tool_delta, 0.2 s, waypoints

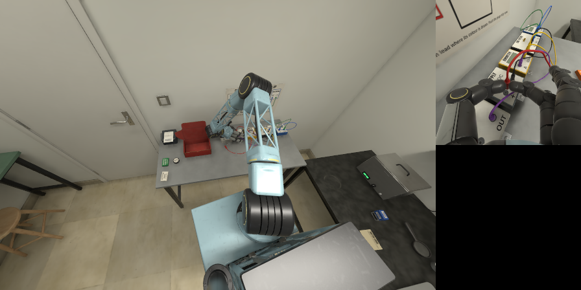R 156 918 827, 72 51 47, 54 -1 -84, 4, tips 0 -16 159, 30 91 178, 0 11 161, -30 91 178. Camera 1025, 0 80 60, 100 0 0

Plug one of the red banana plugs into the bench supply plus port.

R500500500500500500497t500508495i500502499m500486492r500502499
